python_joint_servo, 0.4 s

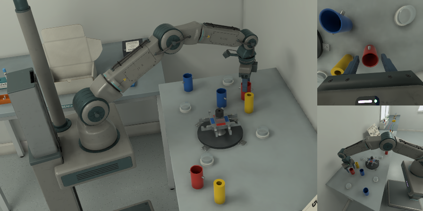R joints -10 58 -8 55 8 67 39, 736 81 926, 1 1 -100, 58 81 1, 62. Torso joints 535. Base. Camera 30 -1281 1976, 17 78 -60, 95 -30 -11
arm.servo_j([-0.177, 1.019, -0.135, 0.962, 0.134, 1.162, 0.674])
arm.gripper.move(0.062)
torso.move(0.535)
base.move(0.000, 0.000, 0.000)

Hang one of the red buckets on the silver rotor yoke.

arm.servo_j([-0.178, 1.019, -0.135, 0.966, 0.134, 1.158, 0.675])
arm.gripper.move(0.022)
